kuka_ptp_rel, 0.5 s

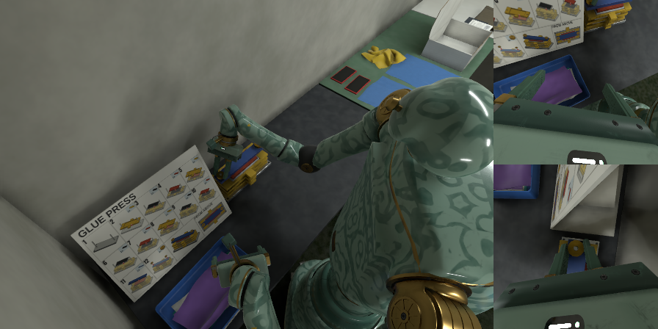R joints 38 1 11 79 155 137 -131, 541 -206 111, 11 48 -87, 98 -21 1, 29. L joints 27 36 -28 130 91 -103 24, 400 109 213, 27 -57 -78, -90 -44 1, 110. Torso joints 383. Base. Camera 315 383 992, 13 -59 -80, -98 -21 0

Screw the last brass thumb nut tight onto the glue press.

R: PTP_REL {A1 -4.29, A2 -5.36, A3 4.35, A4 8.88, A5 -4.48, A6 -5.13, A7 14.86}
R: GRIP(16.0)
L: PTP_REL {A1 0.06, A2 0.04, A3 -0.03, A4 0.16, A5 0.03, A6 -0.06, A7 0.18}
